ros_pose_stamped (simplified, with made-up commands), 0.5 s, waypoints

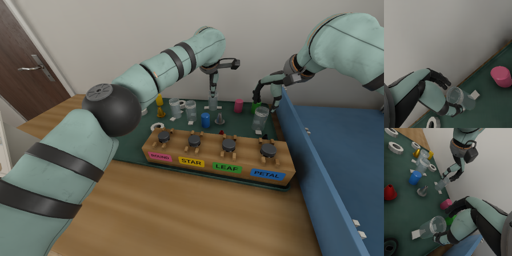R 677 -86 957, 0 1 -100, 82 57 1, 49, tips 13 8 105, 18 70 106, 3 70 105. L 786 82 945, 0 0 -100, -100 -9 0, 48, tips 13 -9 105, 18 -69 106, 3 -70 105. Base. Head 14 21. Camera 268 22 1197, 73 23 -64, 23 -97 -9
right_pose: {position: {x: 0.6767, y: -0.0859, z: 0.9574}, orientation: {x: -0.462, y: -0.887, z: -0.003, w: 0.001}}
right_gripper: {position: 0.0491}
right_thumb: {thumb_x: 0.0130, thumb_y: 0.0084, thumb_z: 0.1045}
right_index: {index_x: 0.0176, index_y: 0.0700, index_z: 0.1056}
right_middle: {middle_x: 0.0031, middle_y: 0.0701, middle_z: 0.1051}
left_pose: {position: {x: 0.7857, y: 0.0817, z: 0.9453}, orientation: {x: -0.738, y: 0.675, z: 0.002, w: 0.001}}
left_gripper: {position: 0.0477}
left_thumb: {thumb_x: 0.0131, thumb_y: -0.0092, thumb_z: 0.1049}
left_index: {index_x: 0.0179, index_y: -0.0695, index_z: 0.1057}
left_middle: {middle_x: 0.0035, middle_y: -0.0696, middle_z: 0.1053}
base: {forward: 0.0000, left: 0.0000, turn_left: 0.000}
head: {pan: 0.248, tilt: 0.361}

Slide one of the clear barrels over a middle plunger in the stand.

right_pose: {position: {x: 0.6769, y: -0.0857, z: 0.9575}, orientation: {x: -0.462, y: -0.887, z: -0.003, w: 0.001}}
right_gripper: {position: 0.0494}
right_thumb: {thumb_x: 0.0131, thumb_y: 0.0082, thumb_z: 0.1045}
right_index: {index_x: 0.0176, index_y: 0.0702, index_z: 0.1056}
right_middle: {middle_x: 0.0031, middle_y: 0.0703, middle_z: 0.1051}
left_pose: {position: {x: 0.7846, y: 0.0821, z: 0.9288}, orientation: {x: -0.738, y: 0.675, z: 0.001, w: 0.000}}
left_gripper: {position: 0.0200}
left_thumb: {thumb_x: 0.0131, thumb_y: -0.0221, thumb_z: 0.1029}
left_index: {index_x: 0.0179, index_y: -0.0597, index_z: 0.1047}
left_middle: {middle_x: 0.0035, middle_y: -0.0618, middle_z: 0.1043}
base: {forward: 0.0001, left: 0.0000, turn_left: 0.000}
head: {pan: 0.247, tilt: 0.359}
